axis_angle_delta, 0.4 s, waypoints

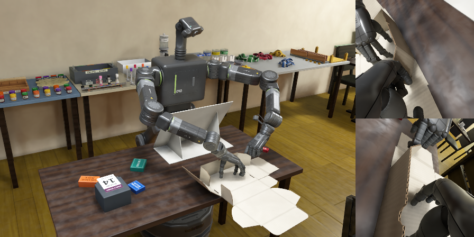R 540 -3 18, 7 2 -100, 22 98 3, 71, tips 11 0 125, 20 74 126, 4 97 126, -12 100 122, -28 98 106. L 485 189 34, -2 8 -100, -7 99 9, 28, tips 16 -18 106, 16 -77 108, 7 -45 76, -11 -43 70, -22 -39 60. Base. Camera 1577 -884 885, -80 45 -40, 48 88 3

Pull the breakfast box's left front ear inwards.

right position: -0.5 -0.1 -2.0; rotation: -0.84 0.54 0.08 1.4; gripper: 8.6; thumb: 0.4 -0.3 0.0; index: 0.2 2.3 -0.1; middle: 0.0 0.1 0.0; ring: 0.0 0.0 0.0; little: 0.0 0.1 0.0
left position: 2.3 5.8 5.1; rotation: 0.26 -0.77 0.58 8.4; gripper: 2.8; thumb: 0.0 0.0 0.0; index: 0.0 0.1 0.0; middle: 0.0 0.2 -0.2; ring: 0.0 0.1 -0.2; little: 0.0 0.0 0.0
base: 0.0 0.0 0.1
